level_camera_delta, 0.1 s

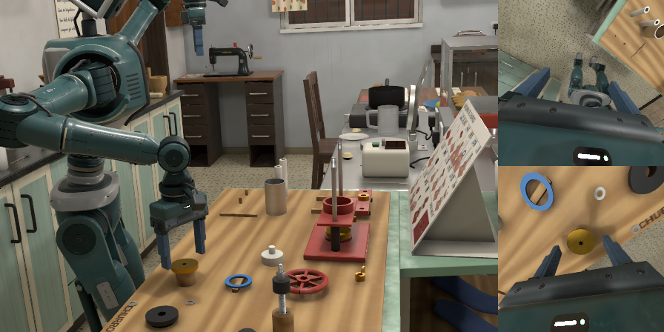R -159 491 1122, 0 100 0, -69 0 -73, 78. L -156 148 1820, 0 100 0, 13 0 -99, 110. Base. Camera 1442, -2 27 96, 100 6 0

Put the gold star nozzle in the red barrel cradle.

R500512500500500500500 L500500500
